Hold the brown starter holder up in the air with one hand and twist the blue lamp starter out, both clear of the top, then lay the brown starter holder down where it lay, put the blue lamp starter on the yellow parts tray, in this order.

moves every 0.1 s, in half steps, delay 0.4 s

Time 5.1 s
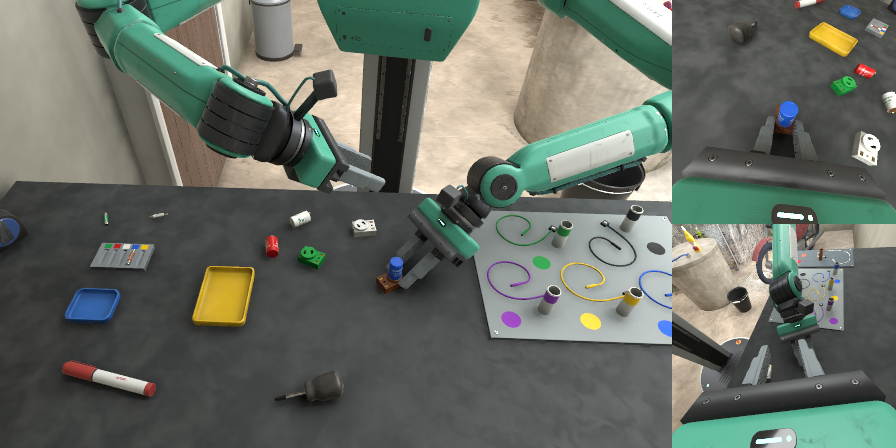C545 R516608387578558523529500404042e415577448 L526651378431563464454500589027e651589419

R514514515499518498500e487504511 L509436551
R510510511500514500500 L508456539
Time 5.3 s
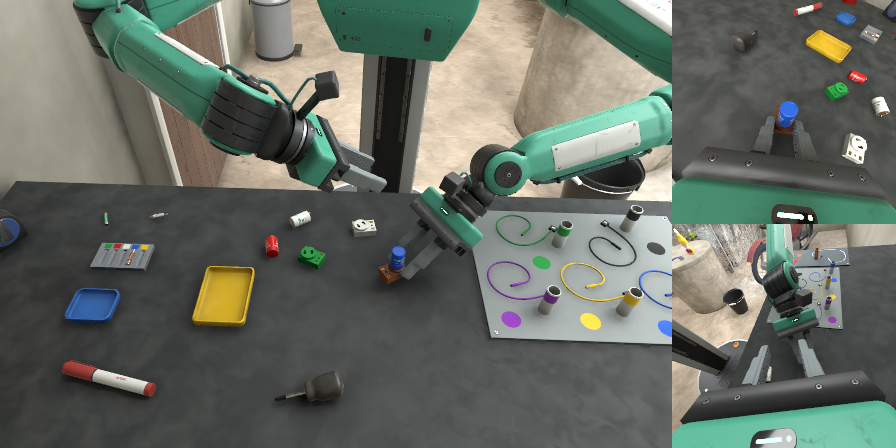C545 R517609388580558518522500403042e413577450 L526643380431563464454500589027e654585420

R505504506500508500500 L502476521
hold
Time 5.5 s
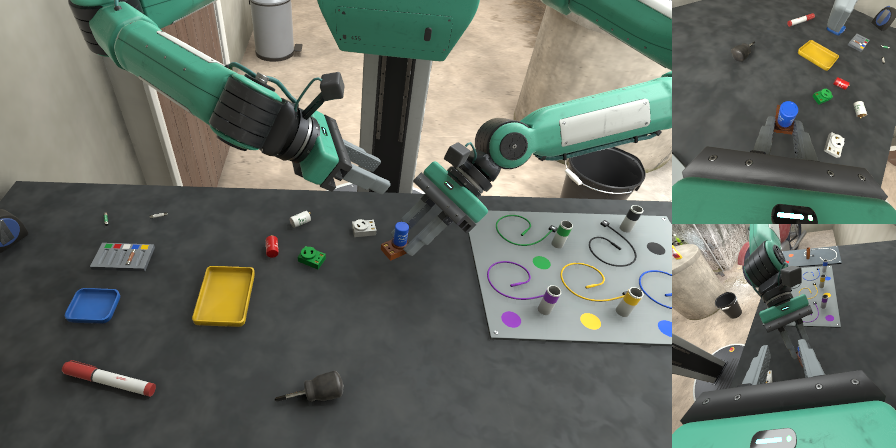C545 R520611389581558512514500401042e411576452 L528634385431563464454500589027e657581421

L499498503
hold
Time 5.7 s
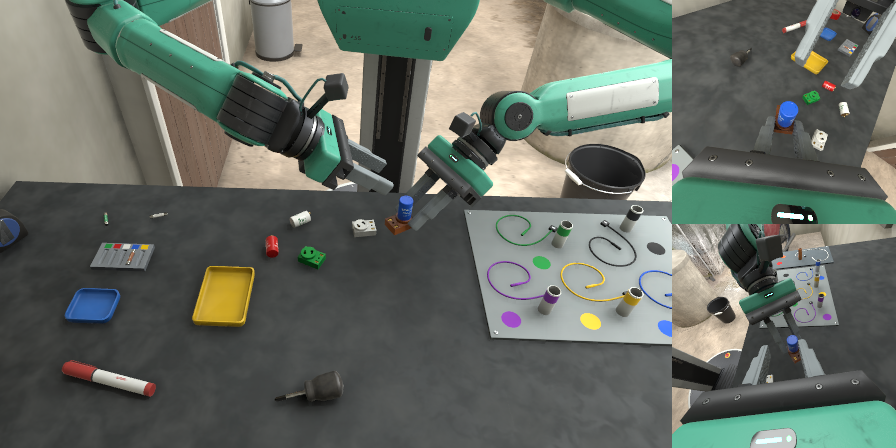C545 R521613391582557507508500400042e410576453 L529628390431563464454500589027e658579422

hold
hold
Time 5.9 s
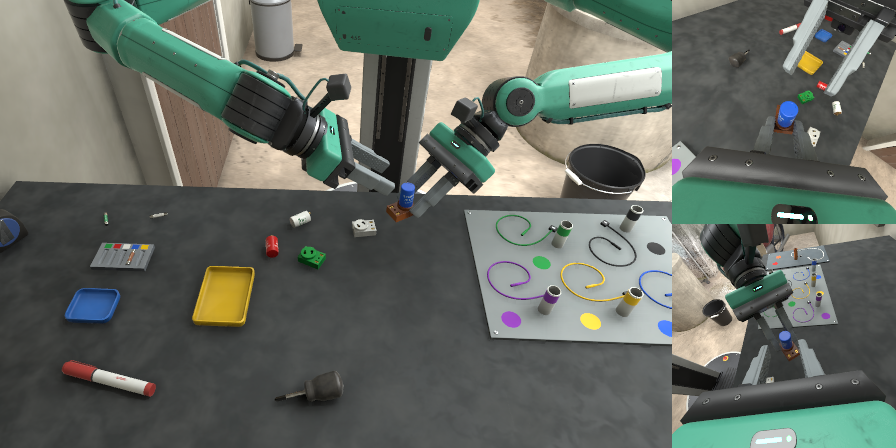C545 R521613391582557505506500400042e409576453 L529626392431563464454500589027e659578423

R517510503500500500493
R532522502
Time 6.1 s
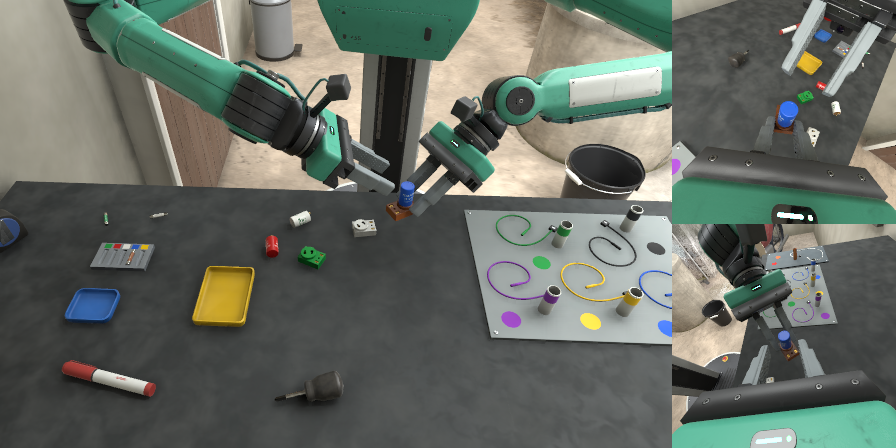C545 R521613391582557505506500400042e409576453 L529626392431563464454500589027e659578423

R537526502
R528520502
R520514504
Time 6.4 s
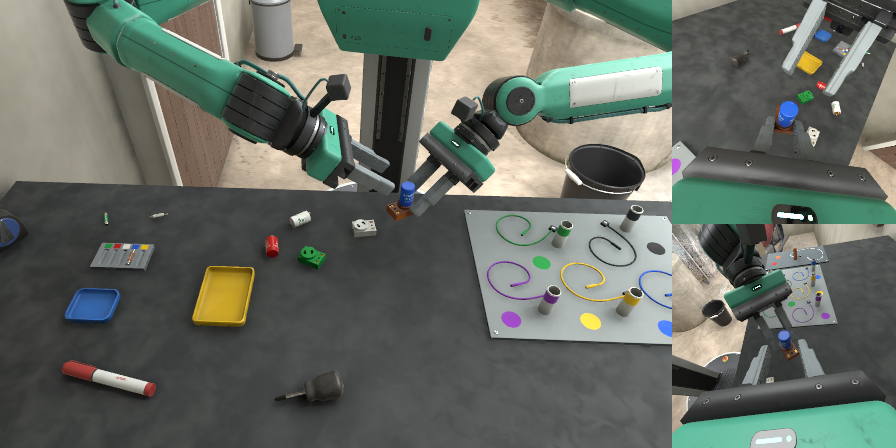C545 R521613391582557505506500400042e410577452 L529626392431563464454500589027e659578423

R513508505
R508504503
